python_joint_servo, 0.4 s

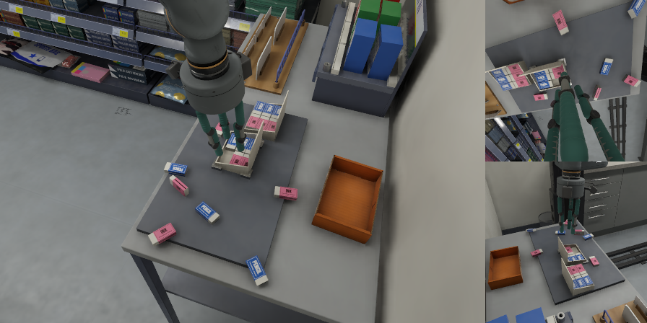R joints -11 48 44 100 -11 30 20, 556 -241 967, 11 -12 -99, -88 -47 -5, 37. Torso joints 868. Camera 122 -396 1483, 60 17 -78, 31 -95 4
arm.servo_j([-0.192, 0.844, 0.769, 1.754, -0.193, 0.527, 0.347])
arm.gripper.move(0.037)
torso.move(0.868)

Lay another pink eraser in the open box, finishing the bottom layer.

arm.servo_j([0.129, 0.585, 0.810, 1.639, -0.198, 0.742, -0.588])
arm.gripper.move(0.044)
